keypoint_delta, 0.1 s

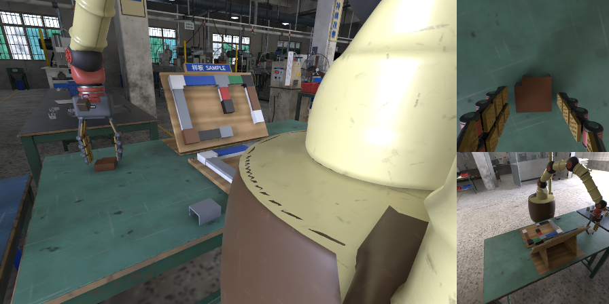R -374 262 645, 0 100 0, 96 0 27, 70. Base. Camera 307, 1 36 93, 100 -2 0

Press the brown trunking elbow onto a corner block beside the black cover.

R501504500499501499499501499 B500500500
